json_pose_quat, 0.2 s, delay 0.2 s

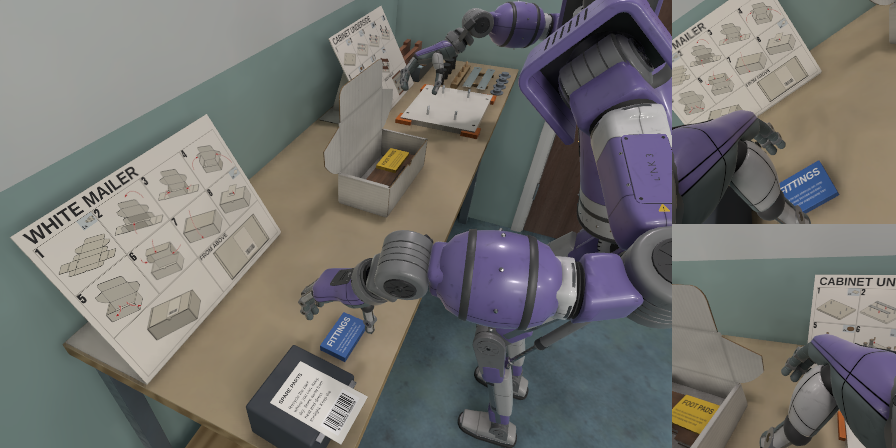R 448 -243 971, 0 57 -82, 100 -1 0, 73, tips 15 3 124, 21 91 125, 4 91 125, -13 91 122. L 338 498 865, 0 -7 -100, -100 6 0, 84, tips 15 3 124, 21 -96 125, 4 -97 126, -13 -97 121. Base. Camera 139 931 1455, 34 -70 -63, -90 -43 -1
{"right": {"position": [0.448, -0.243, 0.971], "rotation": [0.211, -0.678, -0.671, -0.213], "gripper": 0.073, "thumb": [0.015, 0.003, 0.124], "index": [0.021, 0.091, 0.125], "middle": [0.004, 0.091, 0.125], "ring": [-0.013, 0.091, 0.122]}, "left": {"position": [0.338, 0.498, 0.865], "rotation": [0.025, 0.683, -0.729, 0.025], "gripper": 0.084, "thumb": [0.015, 0.003, 0.124], "index": [0.021, -0.096, 0.125], "middle": [0.004, -0.097, 0.126], "ring": [-0.013, -0.097, 0.121]}, "base": [0.000, 0.000, 0.000]}

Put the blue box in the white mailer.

{"left": {"position": [0.338, 0.498, 0.840], "rotation": [0.025, 0.683, -0.729, 0.024], "gripper": 0.066, "thumb": [0.015, -0.008, 0.124], "index": [0.021, -0.085, 0.125], "middle": [0.004, -0.087, 0.126], "ring": [-0.013, -0.085, 0.121]}}
